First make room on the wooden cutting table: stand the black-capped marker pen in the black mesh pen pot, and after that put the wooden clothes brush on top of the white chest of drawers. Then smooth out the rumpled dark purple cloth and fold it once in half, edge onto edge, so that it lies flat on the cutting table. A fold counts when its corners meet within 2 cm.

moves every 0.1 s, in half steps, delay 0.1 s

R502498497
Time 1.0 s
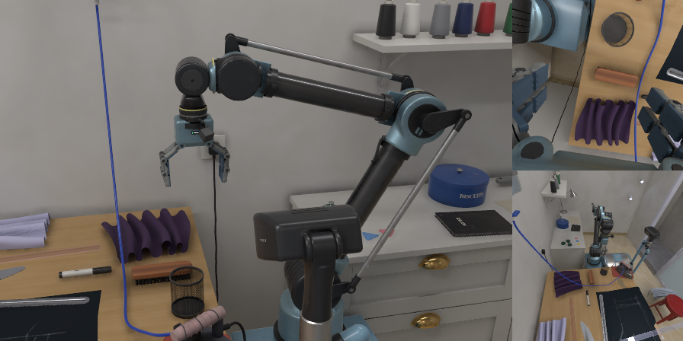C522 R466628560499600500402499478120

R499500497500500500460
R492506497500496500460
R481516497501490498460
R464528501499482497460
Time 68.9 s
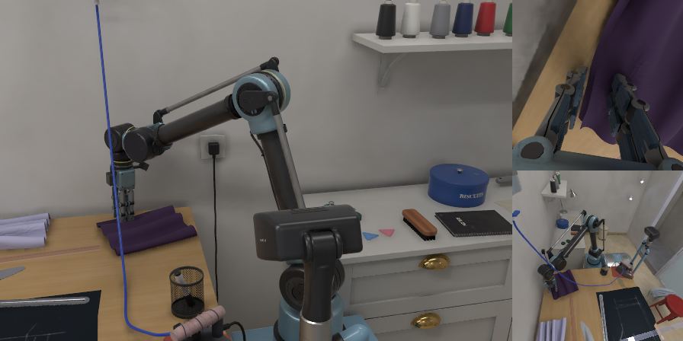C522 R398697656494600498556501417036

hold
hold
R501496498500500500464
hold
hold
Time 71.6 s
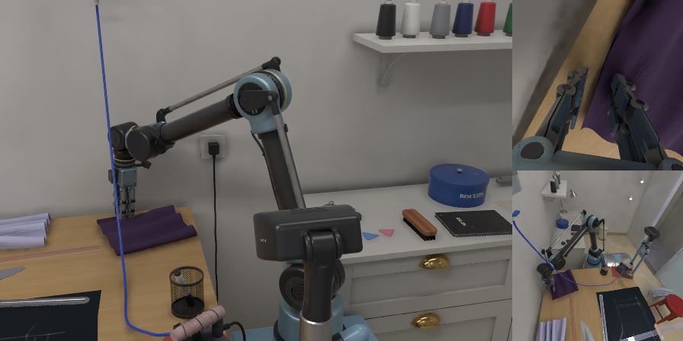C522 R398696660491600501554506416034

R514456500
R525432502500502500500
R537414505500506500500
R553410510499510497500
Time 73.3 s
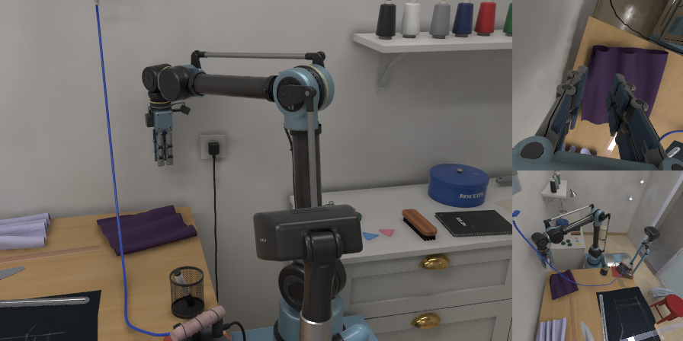C522 R430653668500600500534500406034

R545526507496508514540
R556536509495510518527
R566542511494512520500
R571544512494512520500
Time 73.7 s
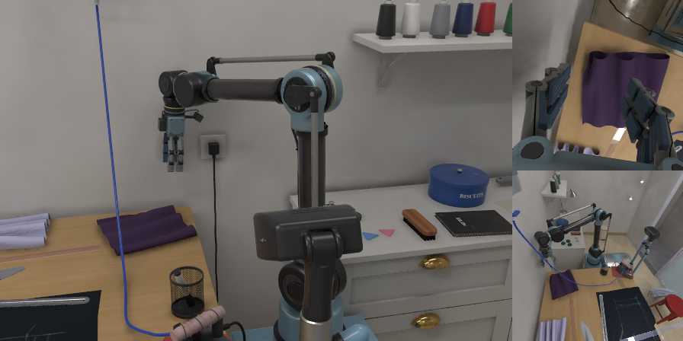C522 R441661671488599497528500404076

R566542511494510520500
R557536510495510518500
R542526508497508512500
R528516504497506508500
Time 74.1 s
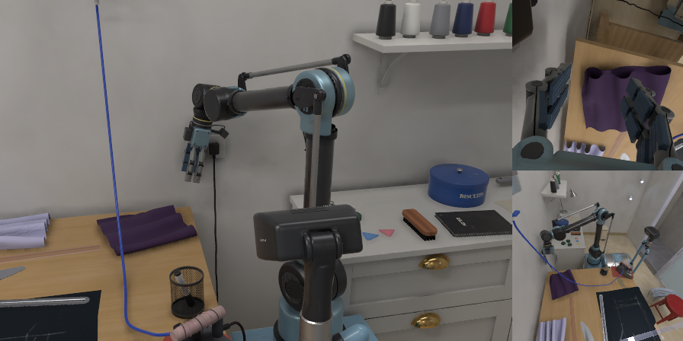C522 R453669673475597495521500402076

hold
R504500498
hold
hold
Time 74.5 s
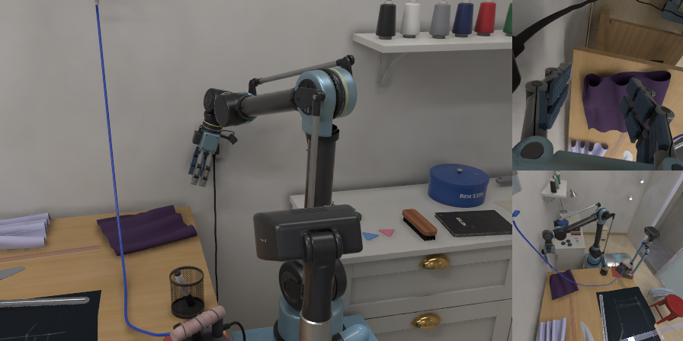C522 R457671674471595494518499402076

R483502494502496497460
R460508489504492493500
R434514484508490488500
R416518480508486484500
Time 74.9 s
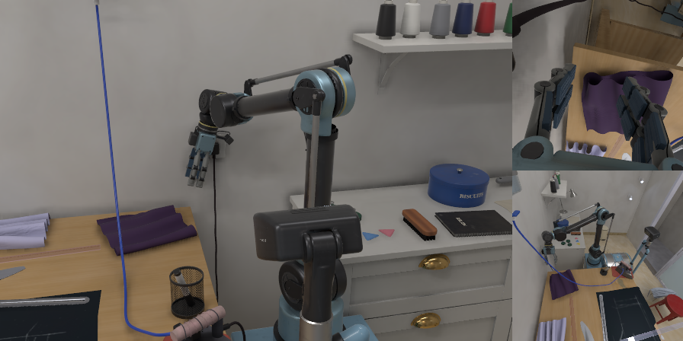C522 R451673672475597495522501402041

R403522477508484484500
R399524476508484484500
R399524476508484484500
R401524477508484484500
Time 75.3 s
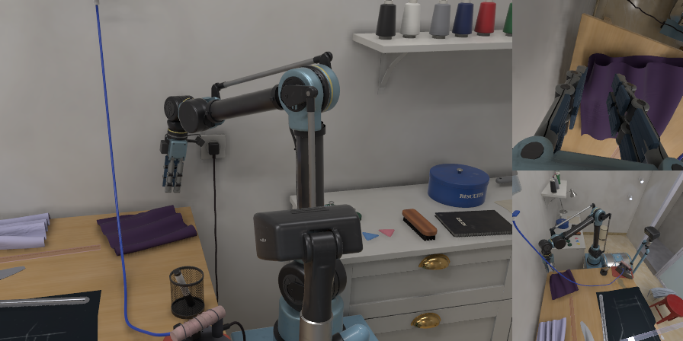C522 R430678668488599499533503406036

R415532481507486485500
R432540483505490489500
R454542490503494495500
R472540492
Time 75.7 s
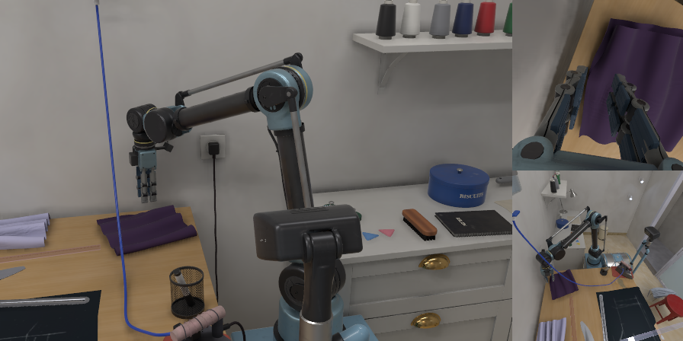C522 R413686665498600503542503409036

R484538495500500500500
R488536497
R491534499
R495528497
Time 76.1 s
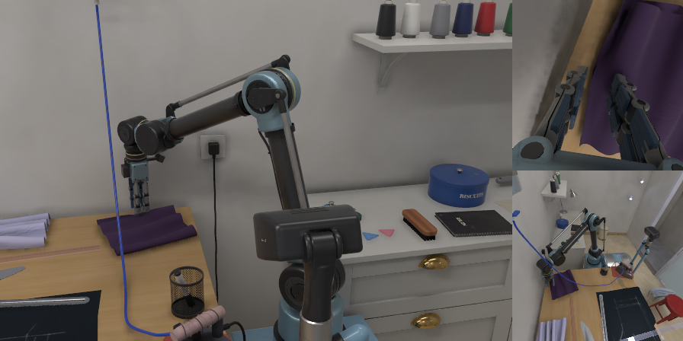C522 R409695664499600503542504409036

R497514498
hold
hold
hold
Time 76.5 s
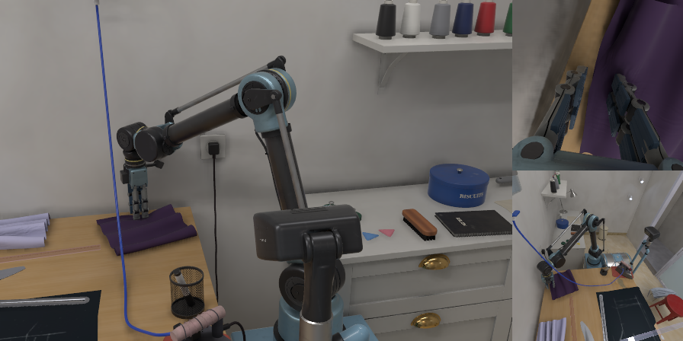C522 R409698664499600503542503409036

R499498497
R499498497500500500464
hold
hold
hold
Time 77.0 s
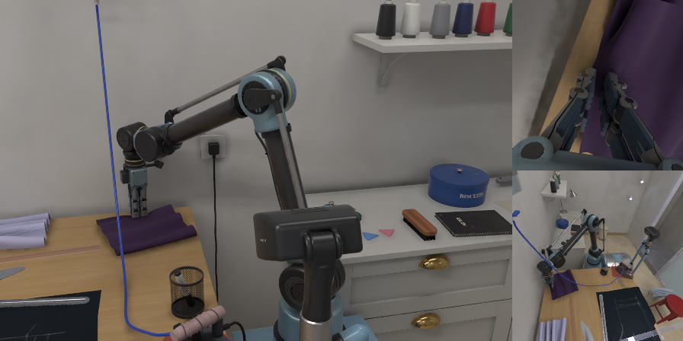C522 R409698664499600503542503409000

hold
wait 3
R500486500500500500538
R498478503
R498490503
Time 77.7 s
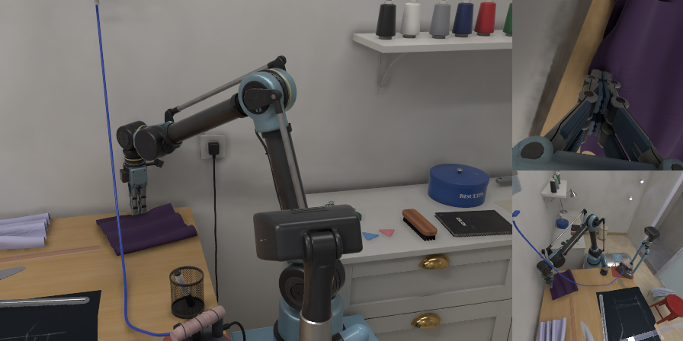C522 R409696664499600503542503409002

R499508502
R500516500
R498514499
R498508499
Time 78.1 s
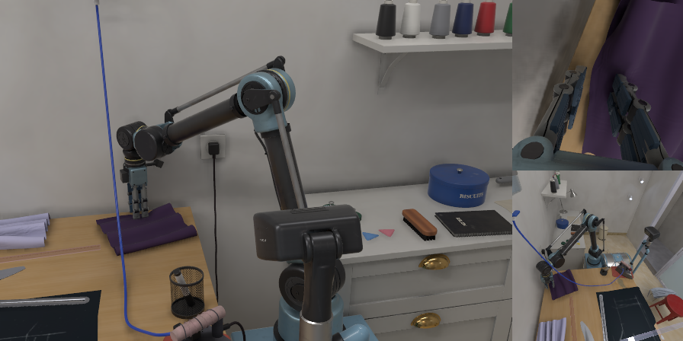C522 R408698665499600503542503409038

hold
R501498498
hold
R501498498500500500462
hold
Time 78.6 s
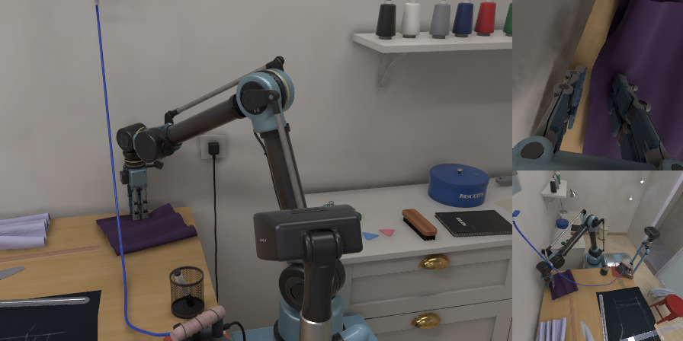C522 R408699665499600503542503409038

hold
hold
hold
hold
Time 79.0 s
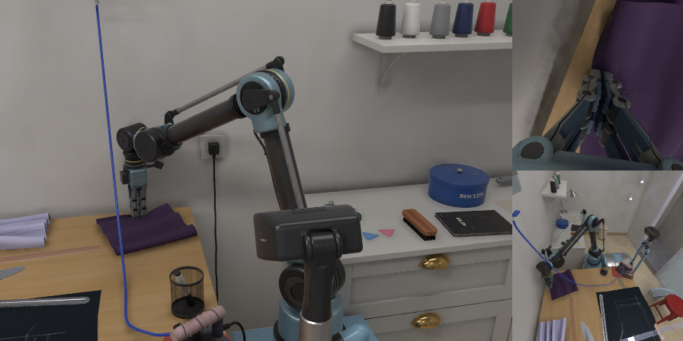C522 R408699665499600503542503409001

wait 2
R502482497504498498500
R503466495509498494500
R505454492511498490500
R506450494513496491500
R506456499513492494500
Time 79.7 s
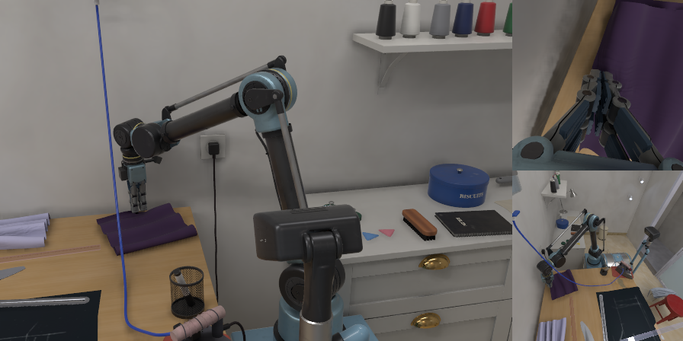C522 R409693665503600508544506410001

R505468503514488497500
R505490508512486500500
R501508510510486504500
R502524508503492507500
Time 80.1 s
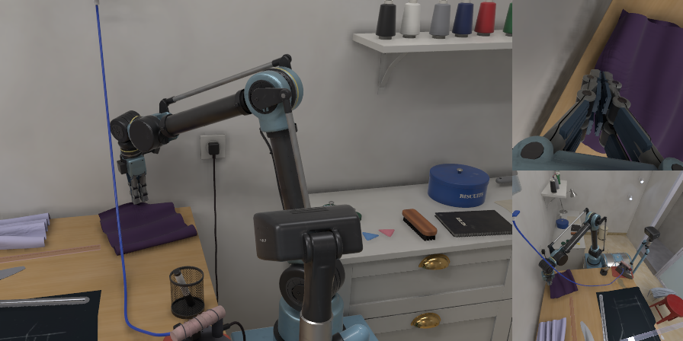C522 R410687665504598517551513415001

R503530502497500508500
R504530498492506509500
R504526493489508510500
R505518492489506507500
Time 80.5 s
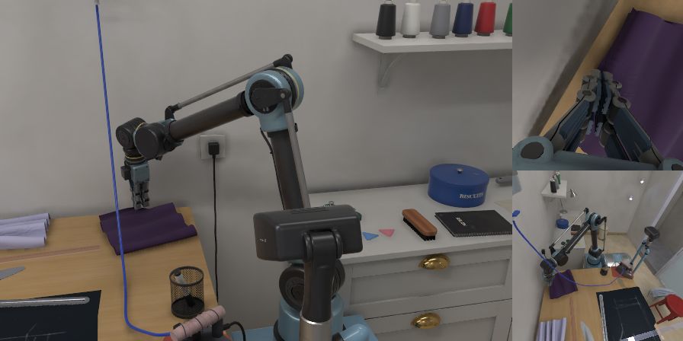C522 R410694667498599515550514415001

R503510492490506505500
R502504494
hold
hold
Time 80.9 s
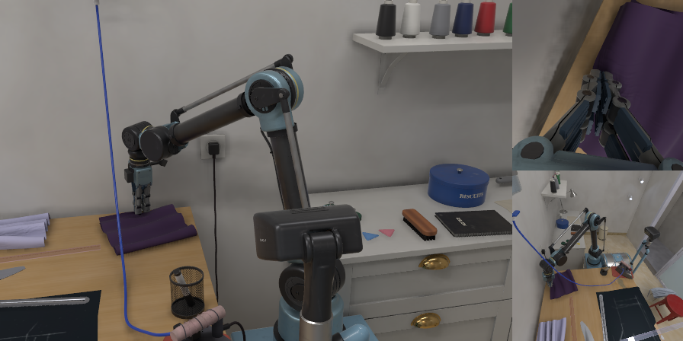C522 R411696665495599509547511412001

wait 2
R501498498500500500540
R501498498500500500540
R499498497500500500540
R499498497500500500529
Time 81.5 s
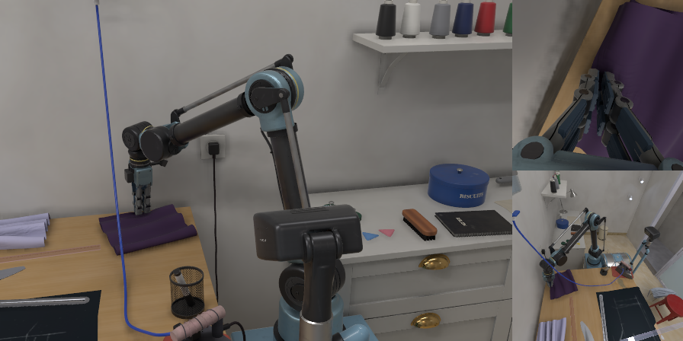C522 R411696665495599509547511412015

hold
hold
R503488499
R507472497
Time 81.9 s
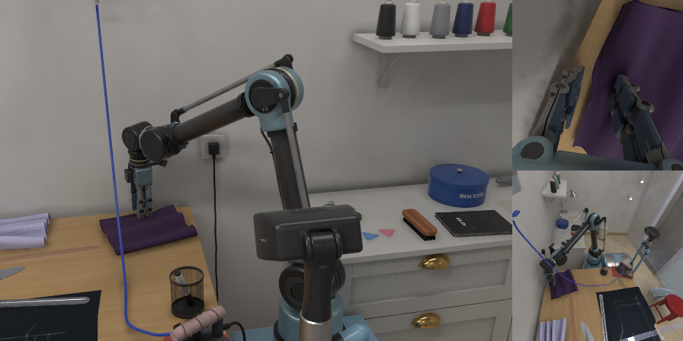C522 R411696665495599509547511412043

R515448495
R524426496500502500500
R539416501496508502500
R555418507493514503500
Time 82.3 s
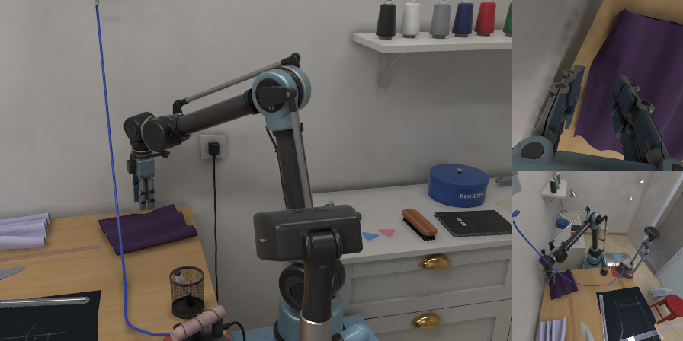C522 R414686665495599509546510412043

R566422511491518504500
R571424514490520505500
R573428516490522505500
R569434515491520504500
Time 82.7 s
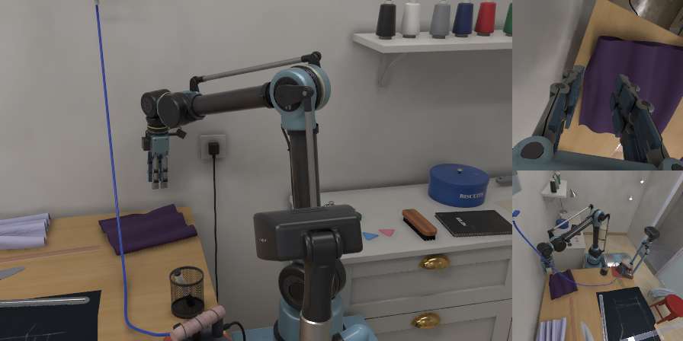C522 R429668668492600502533505406043

R556446512492516502500
R540462509493512503500
R524476503496508502500
hold
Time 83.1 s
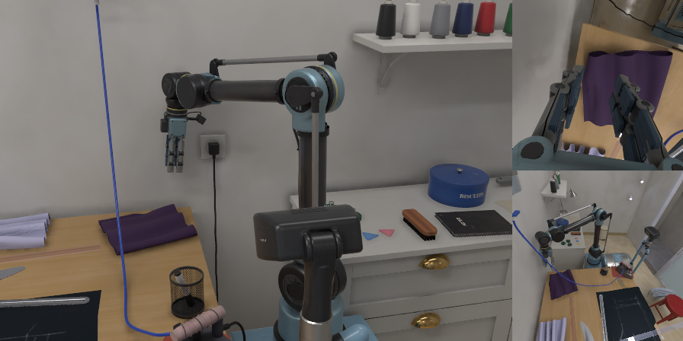C522 R439658670490599498524500403043

hold
hold
R485508493501498498492
R465522487501496498500
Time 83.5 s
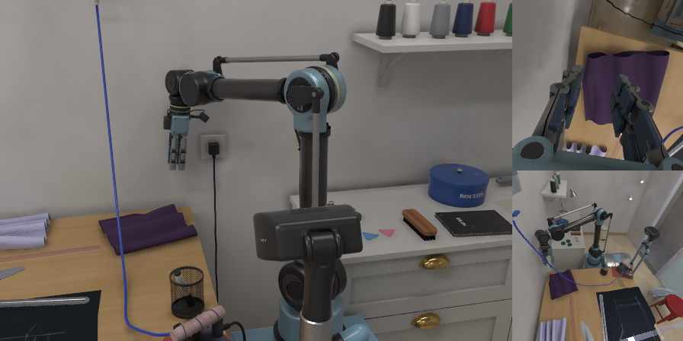C522 R440657671489599497522500403043

R440536483501492498500
R424546478501488498500
R415552474502486497500
R413554473502486497500
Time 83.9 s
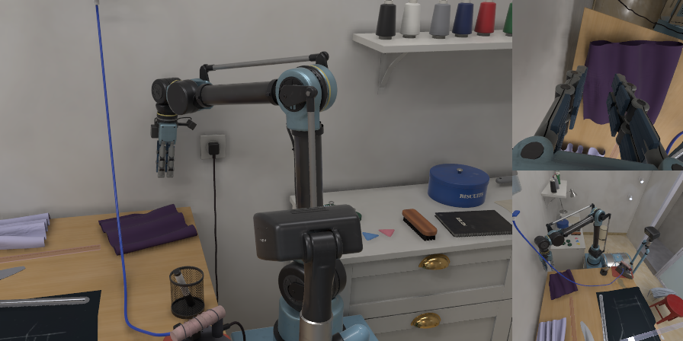C522 R429665668491600498528500404035

R410556474501488498500
R410556474499488497500
R415556474499488497500
R421556476500488500500
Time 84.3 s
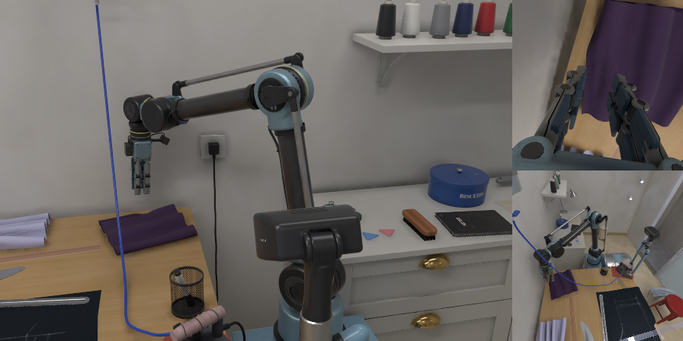C522 R409677663494600498537500407035

R441554481500490500500
R460552489
R478546493
R487540494
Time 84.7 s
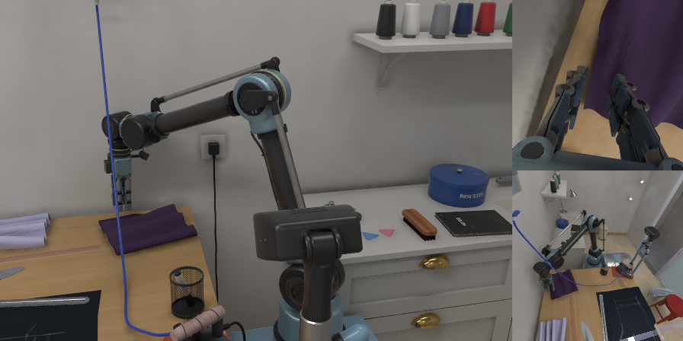C522 R396690659496600498543500410035

R493534496
R493528496
R498514496
R499504497
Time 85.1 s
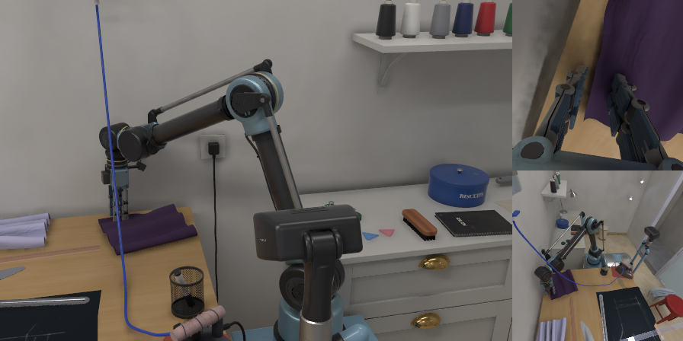C522 R394698658495600497543500410035

hold
hold
hold
hold
R501496498500498500464
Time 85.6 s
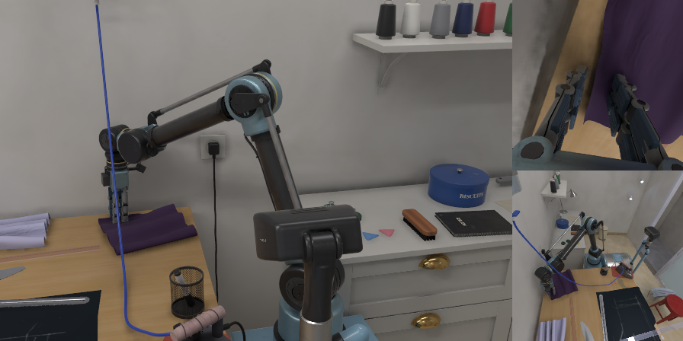C522 R394699658495600497543500410035

hold
hold
hold
R499498497
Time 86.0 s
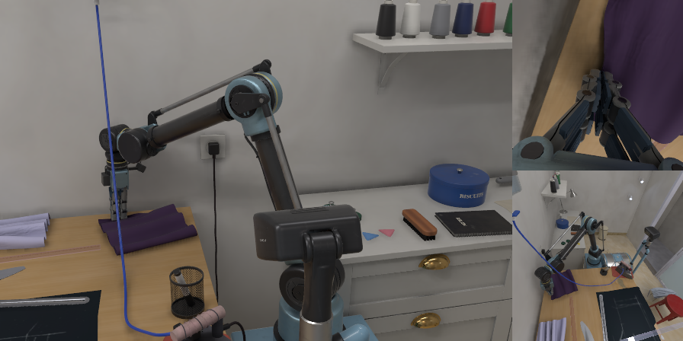C522 R394699658495600497544500410002

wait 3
R504488490499498502500
R508478484500494504500
R511470479498492506500
R510472480497492505500
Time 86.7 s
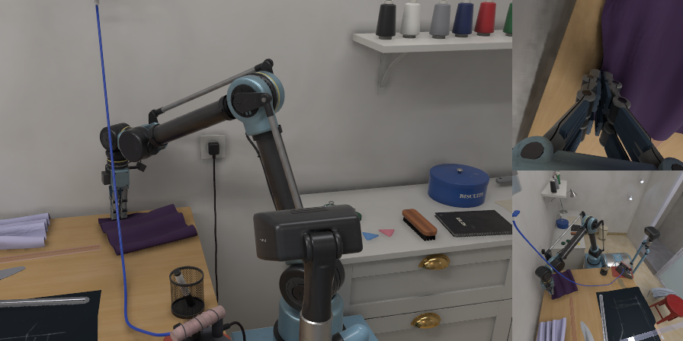C522 R394697657494600497546500411002

R505486489
R500504500501498498500
R496514507502500497500
R495516508502502497500
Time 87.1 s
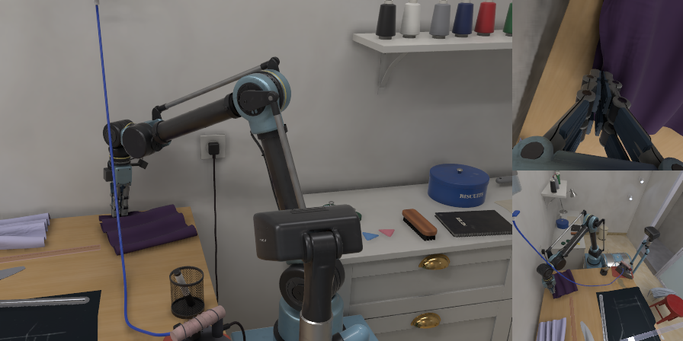C522 R395695655493600496549500413002

hold
R500502500
hold
hold
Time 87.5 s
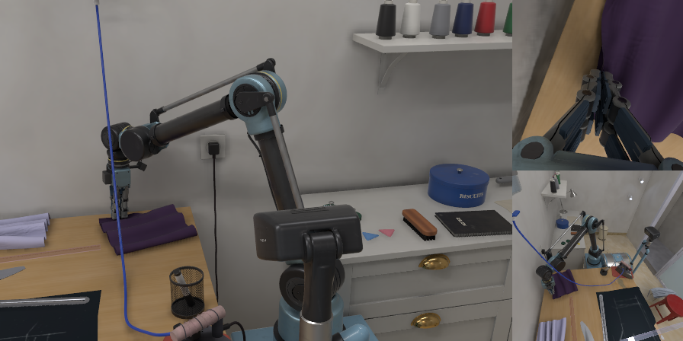C522 R395697656494600496548500412002

hold
R501498498500500500540
R501498498500500500540
R501498498500500500539
hold
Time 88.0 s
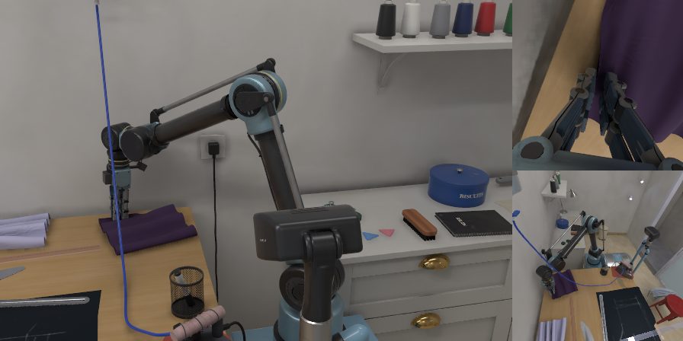C522 R395697656494600496548500412036

hold
hold
R501494498
R506482499
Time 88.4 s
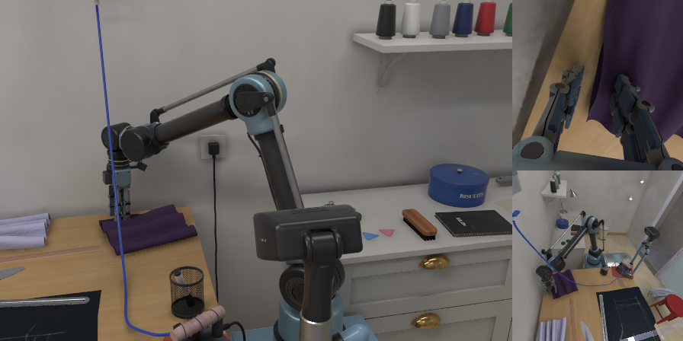C522 R395697656494600496548500412044

R512464500
R523444505
R532428509501504498500
R545422515501508498500
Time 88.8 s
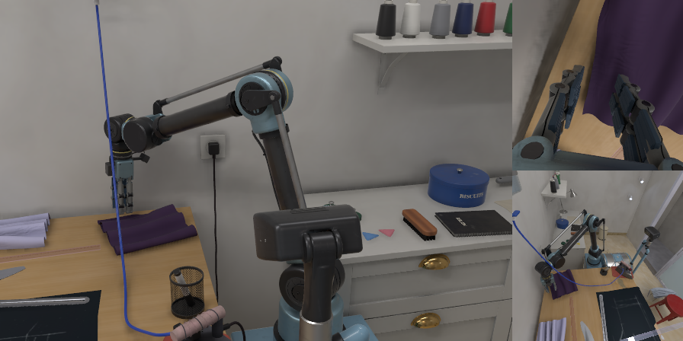C522 R398688657494600496548500412044

R554424520502512497500
R563428524502516497500
R567430526502518497500
R568430524502518497500
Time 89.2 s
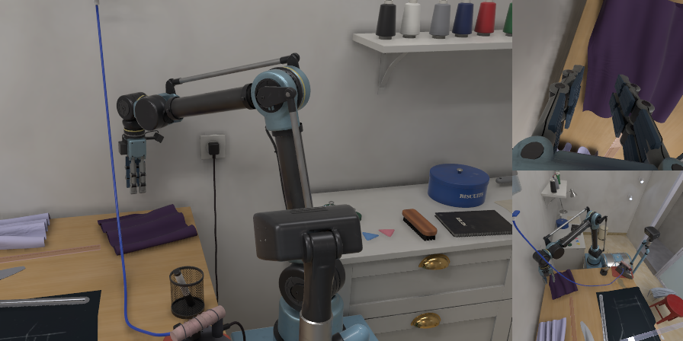C522 R410672662496600498539500408044

R568432524503518495500
R562438522503518495500
R555444521502516494500
R541458514500510496500
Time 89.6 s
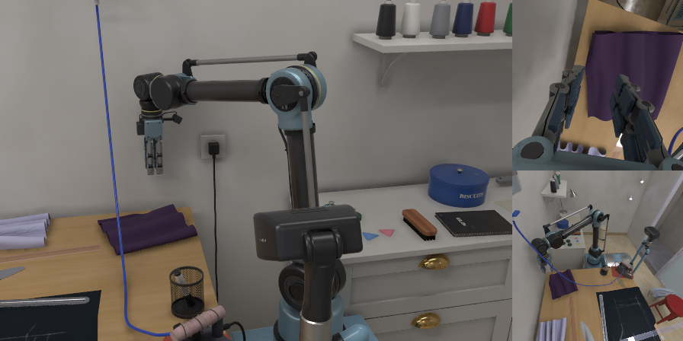C522 R424658667498600499526500404044

R527472510501506498500
R512486503501504498500
R506494499
hold
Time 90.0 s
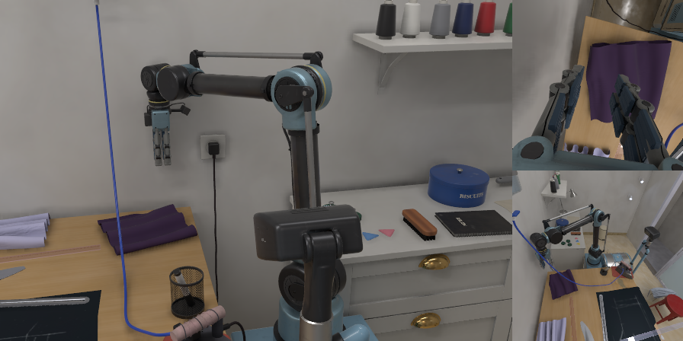C522 R429653669500600500522500402044

hold
hold
hold
hold
